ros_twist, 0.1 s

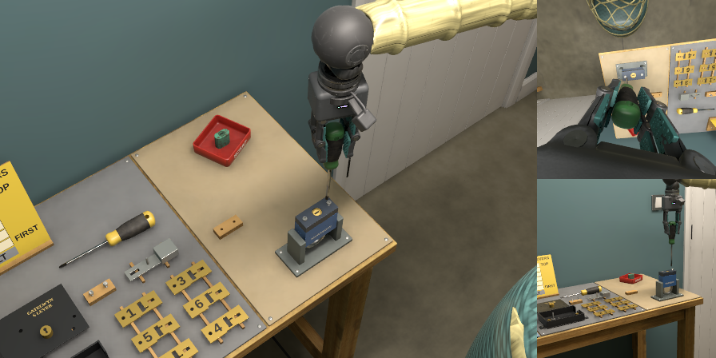R 530 191 308, 0 -1 -100, 8 100 -1, 31. Camera -180 530 1262, 57 -18 -80, -31 -95 0

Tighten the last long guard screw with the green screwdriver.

twist: {linear: {x: 0.008, y: -0.015, z: -0.010}, angular: {x: 0.01, y: -0.02, z: 1.07}}
gripper: {position: 0.017}
